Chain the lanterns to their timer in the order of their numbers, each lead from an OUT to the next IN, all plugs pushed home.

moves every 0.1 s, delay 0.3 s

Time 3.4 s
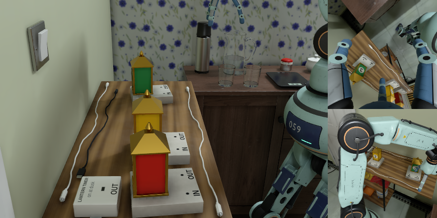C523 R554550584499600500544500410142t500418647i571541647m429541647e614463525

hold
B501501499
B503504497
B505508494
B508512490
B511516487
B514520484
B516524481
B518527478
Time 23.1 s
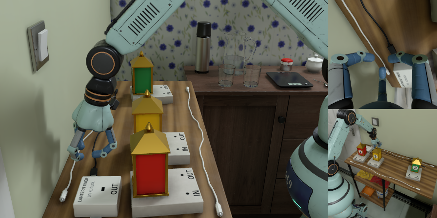C523 R454607428474597499557515419030t500473633i518511633m481511633e537492429

Rt500506497i493496496m507496496
Rt500502499i498499499m502498499
Rt500505498i495497497m506497497
Rt500499501i504502502m496502502
hold
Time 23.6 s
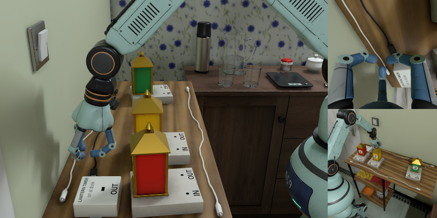C523 R454607428474597499557515419018t500480631i514508631m486508631e537492429

Rt500498502
Rm498501501
hold
hold
hold
hold
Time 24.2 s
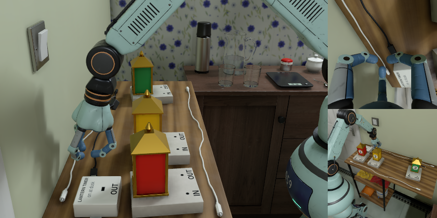C523 R454607428474597499557515419023t500480633i517510632m483510632e537492429

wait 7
R500494501499501500500
R500484501498504499500
R500479502495510498500
R500481502491518496500
R499484502488523494500
R500486502488524493500
R502490501488524492500
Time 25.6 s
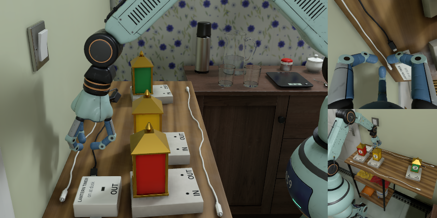C523 R454601429476597497548509413023t500480633i517510632m483510632e539489430

R503493500489524492500
R505496501489524491500
R506500502490524490500
R507503502490524490500
R507506502491524489500
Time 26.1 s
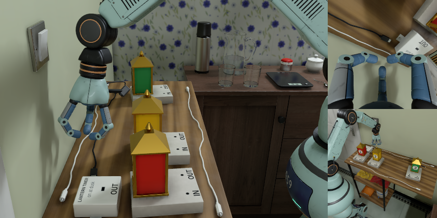C523 R455595429485598484504484401023t500480633i517510632m483510632e539489433

R505507503491524488500
R503508504492524488500
R502510504493523488500
R500512503493523487500
R498516503493522487500
